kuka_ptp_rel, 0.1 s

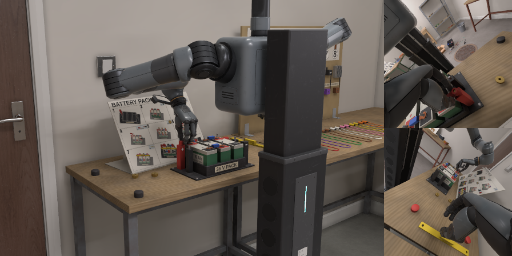R joints 34 111 -57 113 144 -60 -97, 379 -402 152, 0 -1 -100, 1 100 -1, 26, tips 16 26 123, 25 68 124, 6 68 125, -13 41 66. L joints 56 54 -66 123 107 -96 -100, 342 101 121, 1 0 -100, 100 1 1, 14, tips 16 -30 124, 25 -60 125, 6 -61 125, -14 -43 56. Torso joints 697. Base. Camera -999 1084 538, 78 -59 -22, -61 -80 0

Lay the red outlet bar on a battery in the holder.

R: PTP_REL {A1 0.00, A2 -0.06, A3 0.00, A4 -0.08, A5 -0.02, A6 -0.04, A7 -0.01}
R: GRIP(25.4)
L: PTP_REL {A1 0.85, A2 0.16, A3 1.40, A4 0.28, A5 1.84, A6 -0.23, A7 1.89}
L: GRIP(26.1)
L: SET_thumb({thumb_x 0.0, thumb_y 3.4, thumb_z 0.0})
L: SET_index({index_x 1.1, index_y -3.6, index_z 0.0})
L: SET_middle({middle_x 0.0, middle_y -3.7, middle_z 0.0})
L: SET_ring({ring_x 0.0, ring_y 1.0, ring_z 4.0})
